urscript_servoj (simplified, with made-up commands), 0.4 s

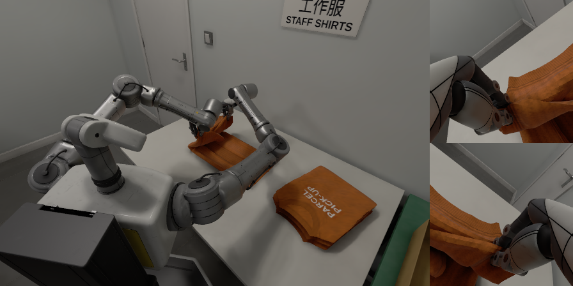R joints 66 50 -39 81 86 -71 -15, 775 -230 146, 5 5 -100, 60 80 7, 0, tips 17 42 135, 26 53 136, 7 54 136, -12 52 132. L joints 115 14 -96 90 92 -100 148, 606 -104 145, 4 6 -100, -59 -80 -7, 1, tips 17 -40 135, 26 -56 136, 10 -59 137, -11 -51 131. Torso joints 592. Base. Camera -255 -338 792, 77 14 -63, 16 -99 -2
right: servoj([1.1559, 0.8738, -0.6796, 1.4201, 1.5048, -1.2459, -0.2653])
right: rq_move(255)
right: set_thumb([0.017, 0.042, 0.135])
right: set_index([0.026, 0.053, 0.136])
right: set_middle([0.007, 0.054, 0.136])
right: set_ring([-0.012, 0.052, 0.132])
left: servoj([2.0033, 0.2375, -1.6699, 1.5790, 1.6019, -1.7527, 2.5808])
left: rq_move(252)
left: set_thumb([0.017, -0.040, 0.135])
left: set_index([0.026, -0.056, 0.136])
left: set_middle([0.010, -0.059, 0.137])
left: set_ring([-0.011, -0.051, 0.131])
set_torso([0.592])
set_base([0.000, 0.000, 0.0000])

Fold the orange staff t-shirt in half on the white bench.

right: servoj([1.1621, 0.8652, -0.6854, 1.4116, 1.4998, -1.2469, -0.2639])
right: set_thumb([0.023, 0.085, 0.112])
right: set_index([0.019, 0.031, 0.124])
right: set_middle([0.005, 0.039, 0.128])
right: set_ring([-0.012, 0.051, 0.132])
left: servoj([1.9993, 0.2463, -1.6717, 1.5843, 1.5984, -1.7474, 2.5780])
left: rq_move(255)
left: set_thumb([0.023, -0.083, 0.113])
left: set_index([0.018, -0.030, 0.123])
left: set_middle([0.006, -0.042, 0.129])
left: set_ring([-0.011, -0.052, 0.131])
set_base([-0.022, -0.030, 0.0003])
